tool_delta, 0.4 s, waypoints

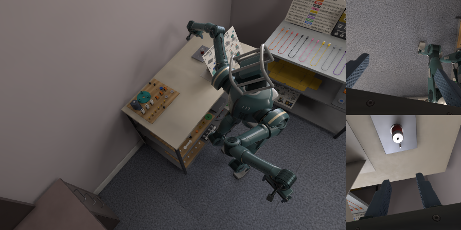R 31 1311 1541, 29 87 40, -80 -1 60, 42. L 317 1168 224, 0 100 0, -54 0 84, 110. Base. Camera 1548, -13 85 50, 99 15 0

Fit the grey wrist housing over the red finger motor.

R502500497500500500500 L503499502500500500500 B585532517
